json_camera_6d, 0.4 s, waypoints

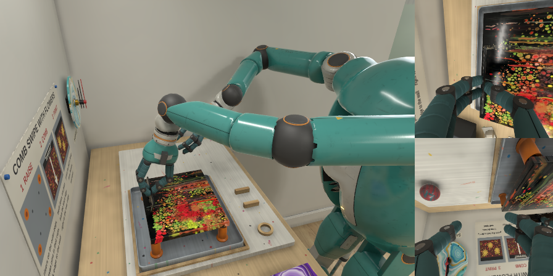R -90 15 959, -74 68 3, 33 40 -85, 71, tips 0 -46 145, 12 42 146, -12 42 147. L -151 136 761, -29 88 37, 91 14 40, 0, tips 0 7 144, 12 -8 146, -12 -8 146. Base. Camera 613, 1 -89 -46
{"right": {"position": [-0.090, 0.015, 0.959], "rotation": [0.591, 0.616, 0.521, 0.332, 0.402, -0.853], "gripper": 0.071, "thumb": [0.000, -0.046, 0.145], "index": [0.012, 0.042, 0.146], "middle": [-0.012, 0.042, 0.147]}, "left": {"position": [-0.151, 0.136, 0.761], "rotation": [-0.300, -0.452, 0.840, 0.907, 0.137, 0.397], "gripper": 0.000, "thumb": [0.000, 0.007, 0.144], "index": [0.012, -0.008, 0.146], "middle": [-0.012, -0.008, 0.146]}, "base": [0.000, 0.000, 0.000]}

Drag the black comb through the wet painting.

{"right": {"position": [-0.153, -0.020, 1.067], "rotation": [0.809, 0.433, 0.397, 0.199, 0.434, -0.879], "gripper": 0.067, "thumb": [0.000, -0.042, 0.146], "index": [0.012, 0.041, 0.146], "middle": [-0.012, 0.041, 0.147]}, "left": {"position": [-0.156, 0.138, 0.761], "rotation": [-0.287, -0.448, 0.847, 0.900, 0.177, 0.399], "gripper": 0.000, "thumb": [0.000, -0.013, 0.133], "index": [0.012, 0.010, 0.137], "middle": [-0.012, 0.009, 0.138]}, "base": [0.000, 0.000, 0.000]}
